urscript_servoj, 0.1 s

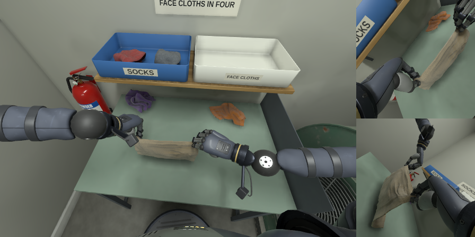R joints 63 72 -112 137 118 23 -84, 377 -104 997, 55 38 -74, 23 79 57, 0, tips 18 41 124, 22 56 126, 6 53 126, -12 47 122, -28 49 109. L joints 100 51 -117 134 47 -54 68, 422 116 1014, -3 1 -100, -85 52 3, 0, tips 13 -37 124, 22 -50 126, 7 -50 127, -13 -48 122, -27 -49 109. Torso joints 782. Base. Head -6 52. Camera 125 -7 1487, 62 -6 -78, -10 -100 0
servoj([1.1073, 1.2614, -1.9472, 2.3877, 2.0607, 0.4002, -1.4733]) # right
rq_move(255) # right
set_thumb([0.018, 0.041, 0.124]) # right
set_index([0.022, 0.056, 0.126]) # right
set_middle([0.006, 0.053, 0.126]) # right
set_ring([-0.012, 0.047, 0.122]) # right
set_little([-0.028, 0.049, 0.109]) # right
servoj([1.7379, 0.8856, -2.0371, 2.3354, 0.8119, -0.9366, 1.1897]) # left
rq_move(255) # left
set_thumb([0.013, -0.037, 0.124]) # left
set_index([0.022, -0.050, 0.126]) # left
set_middle([0.007, -0.050, 0.127]) # left
set_ring([-0.013, -0.048, 0.122]) # left
set_little([-0.027, -0.049, 0.109]) # left
set_torso([0.782])
set_base([0.000, 0.000, 0.0000])
set_head([-0.0985, 0.9002])

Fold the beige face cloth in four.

servoj([1.0487, 1.2534, -1.9598, 2.3823, 1.9795, 0.4148, -1.4399]) # right
set_thumb([0.020, 0.074, 0.105]) # right
set_index([0.019, 0.033, 0.116]) # right
set_middle([0.005, 0.041, 0.119]) # right
set_ring([-0.012, 0.048, 0.122]) # right
set_little([-0.028, 0.050, 0.109]) # right
servoj([1.7403, 0.8651, -2.0748, 2.3387, 0.8465, -0.9440, 1.1845]) # left
set_thumb([0.020, -0.075, 0.104]) # left
set_index([0.019, -0.029, 0.115]) # left
set_middle([0.005, -0.037, 0.119]) # left
set_little([-0.027, -0.050, 0.109]) # left
set_base([0.000, 0.000, 0.0005])
set_head([-0.1007, 0.8993])
